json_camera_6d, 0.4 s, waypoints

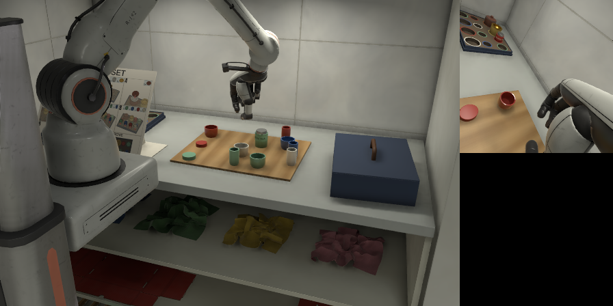R 37 -127 1499, -1 90 44, -29 -42 86, 31, tips 23 30 157, 23 103 159, 9 62 105, -14 57 94, -31 56 85. Base. Camera 580, 0 -92 -40
{"arm": {"position": [0.037, -0.127, 1.499], "rotation": [-0.956, 0.119, -0.269, -0.294, -0.421, 0.858], "gripper": 0.031, "thumb": [0.023, 0.030, 0.157], "index": [0.023, 0.103, 0.159], "middle": [0.009, 0.062, 0.105], "ring": [-0.014, 0.057, 0.094], "little": [-0.031, 0.056, 0.085]}, "base": [0.000, 0.000, 0.000]}

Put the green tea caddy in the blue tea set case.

{"arm": {"position": [0.102, -0.097, 1.469], "rotation": [-0.956, 0.119, -0.268, -0.293, -0.413, 0.862], "gripper": 0.030, "thumb": [0.023, 0.030, 0.157], "index": [0.022, 0.103, 0.159], "middle": [0.009, 0.062, 0.105], "ring": [-0.014, 0.058, 0.094], "little": [-0.030, 0.056, 0.085]}, "base": [0.000, 0.000, 0.000]}
